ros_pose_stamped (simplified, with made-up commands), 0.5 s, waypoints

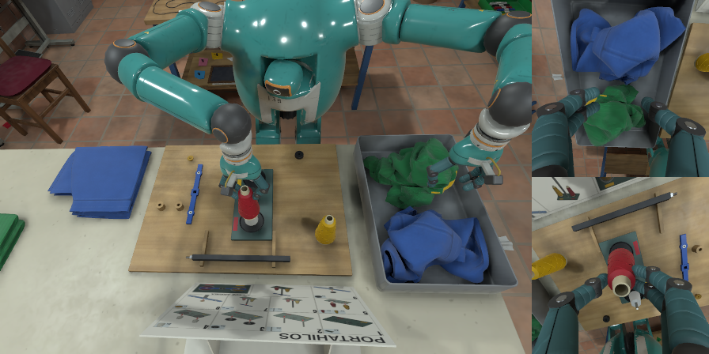R 517 -107 1020, 2 0 -100, -24 -97 0, 29, tips 0 -23 145, 12 23 147, -12 22 147. L 499 369 1038, 0 0 -100, 0 -100 0, 58, tips 0 38 145, 12 -37 147, -12 -37 147. Base. Camera 877 -9 1622, -56 -7 -83, -4 100 -6
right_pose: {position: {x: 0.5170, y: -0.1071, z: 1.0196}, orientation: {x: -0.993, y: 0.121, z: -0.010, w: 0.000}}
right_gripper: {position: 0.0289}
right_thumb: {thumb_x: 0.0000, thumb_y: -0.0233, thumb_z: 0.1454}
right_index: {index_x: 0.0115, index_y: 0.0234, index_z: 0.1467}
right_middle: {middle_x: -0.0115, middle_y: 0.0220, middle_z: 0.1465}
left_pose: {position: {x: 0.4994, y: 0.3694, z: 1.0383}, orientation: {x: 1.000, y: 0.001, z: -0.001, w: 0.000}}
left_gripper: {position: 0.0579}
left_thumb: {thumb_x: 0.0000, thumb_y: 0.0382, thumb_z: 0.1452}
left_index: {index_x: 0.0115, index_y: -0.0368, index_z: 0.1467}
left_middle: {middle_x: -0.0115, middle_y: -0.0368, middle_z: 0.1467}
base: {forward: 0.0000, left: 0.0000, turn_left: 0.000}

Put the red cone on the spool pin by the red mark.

right_pose: {position: {x: 0.5167, y: -0.1074, z: 0.9712}, orientation: {x: -0.993, y: 0.122, z: -0.009, w: 0.000}}
right_gripper: {position: 0.0141}
right_thumb: {thumb_x: 0.0000, thumb_y: -0.0074, thumb_z: 0.1399}
right_index: {index_x: 0.0115, index_y: 0.0097, index_z: 0.1427}
right_middle: {middle_x: -0.0115, middle_y: 0.0096, middle_z: 0.1429}
left_pose: {position: {x: 0.4993, y: 0.3693, z: 1.0371}, orientation: {x: 1.000, y: 0.001, z: -0.002, w: 0.000}}
left_gripper: {position: 0.0582}
left_index: {index_x: 0.0115, index_y: -0.0372, index_z: 0.1468}
left_middle: {middle_x: -0.0115, middle_y: -0.0372, middle_z: 0.1468}
base: {forward: -0.0001, left: -0.0001, turn_left: 0.000}
